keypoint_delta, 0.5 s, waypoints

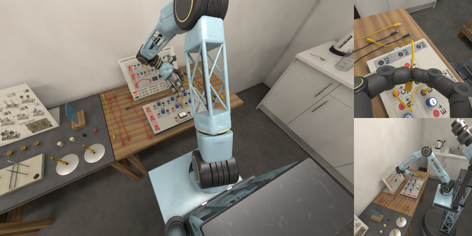R 40 588 685, 79 60 -12, -10 -7 -99, 0, tips 0 -15 158, 30 126 156, 0 5 161, -30 118 162. Base. Camera 790, 0 83 56, 100 0 0

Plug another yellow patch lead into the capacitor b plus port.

R469627465532444509534443509t500506497i500499500m500491494r500506494 B500500500
